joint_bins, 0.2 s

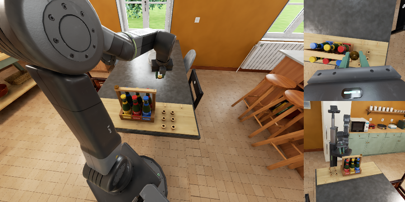R joints 72 19 79 10 64 -32, 195 -494 383, 25 -23 -94, -68 -73 0, 29. Torso joints 466. Base. Head -49 48. Camera -118 -61 745, 44 -50 -74, -75 -66 0

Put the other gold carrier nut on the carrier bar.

117 115 152 117 112 163 37 128 128 128 128 128 128
